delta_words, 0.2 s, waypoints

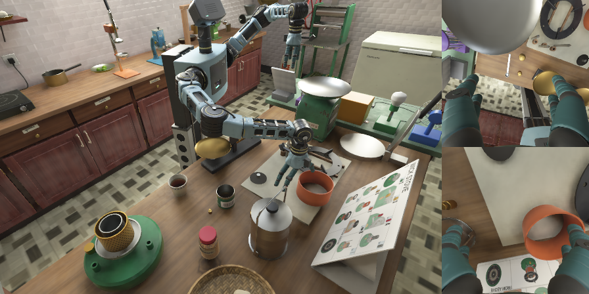R 261 686 664, 3 100 -4, 82 0 58, 112, tips 19 -85 119, 19 83 120, -19 83 120, -19 -84 120. L 333 396 1194, 0 100 0, -39 0 -92, 112, tips 19 66 131, 19 -66 131, -19 -66 131, -19 66 131. Base. Camera 815, -3 61 79, 100 5 0

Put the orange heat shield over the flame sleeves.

R right 5 down 18 near 1 tipaway 2 cw 1 tipleft 2t500499499i500501499m500502499r500499499 L right 0 B500500500
